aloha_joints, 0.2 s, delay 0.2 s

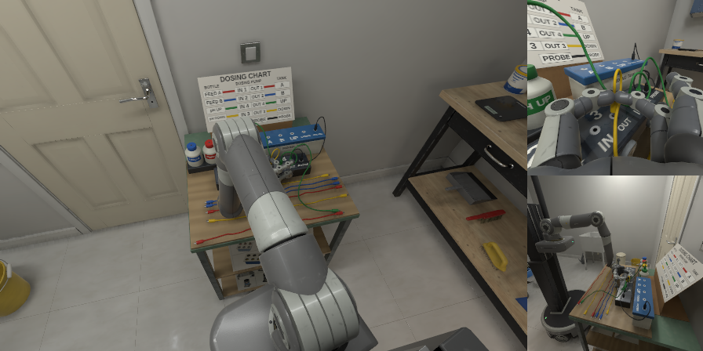R joints 5 75 4 97 93 -110 118, 664 -258 867, 46 -89 2, -89 -46 -1, 0, tips 0 -12 158, 30 94 177, 0 8 161, -30 93 177. Torso joints 801. Base. Head -28 50. Camera 8 121 1665, 57 -30 -77, -46 -89 0
[0.090, 1.317, 0.070, 1.694, 1.631, -1.920, 2.052, 0.00, 0.000, -0.012, 0.158, 0.030, 0.094, 0.177, 0.000, 0.008, 0.161, -0.030, 0.093, 0.177, 0.801, 0.000, 0.000, 0.000, -0.480, 0.878]

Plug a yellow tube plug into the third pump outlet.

[0.088, 1.334, 0.067, 1.679, 1.631, -1.919, 2.055, 0.00, 0.000, -0.004, 0.153, 0.030, 0.093, 0.177, 0.000, -0.005, 0.153, -0.030, 0.093, 0.177, 0.801, 0.000, 0.000, 0.000, -0.480, 0.878]
